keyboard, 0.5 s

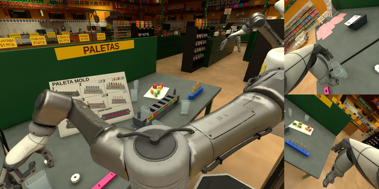R 682 175 1130, 0 100 0, -74 0 67, 104, tips 9 -10 133, 25 112 135, 7 113 135, -11 113 131. L -342 408 282, 1 100 0, 67 -1 75, 74, tips 11 -6 134, 26 -96 135, 7 -96 135, -11 -44 71. Base. Camera 1328, -1 44 90, 100 1 0

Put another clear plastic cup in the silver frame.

L> a2 f2 s2
